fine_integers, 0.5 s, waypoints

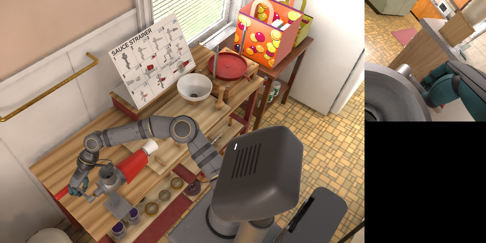R 512 284 168, -1 10 -100, -1 100 10, 5, tips 13 29 104, 18 47 105, 4 47 105. Base. Camera -102 424 1220, 42 -47 -78, -74 -67 1
51204,28400,16809,124,-31287,-1495,512,1292,2943,10388,1777,4684,10537,416,4747,10511,0,0,0

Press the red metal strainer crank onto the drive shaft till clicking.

50359,28322,14707,-65,-29918,-144,0,1386,4326,9853,1678,3716,10128,421,4170,10220,13,26,0
